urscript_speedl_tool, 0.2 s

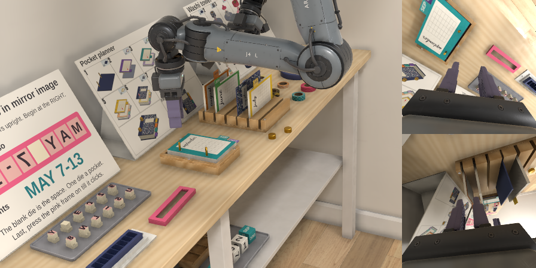R 50 618 1860, -40 73 -55, 81 -1 -59, 20. L -113 609 1384, 0 100 0, -6 0 -100, 42. Base. Camera 770, -4 43 90, 100 9 0

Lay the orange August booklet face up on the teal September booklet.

speedl(in_tool([0.001, -0.020, 0.075, -0.15, 0.00, -0.23]), a=5) # right
rq_move(200) # right
speedl(in_tool([0.000, 0.000, 0.000, 0.00, 0.00, 0.00]), a=5) # left
rq_move(141) # left
set_base([0.000, 0.000, 0.00])
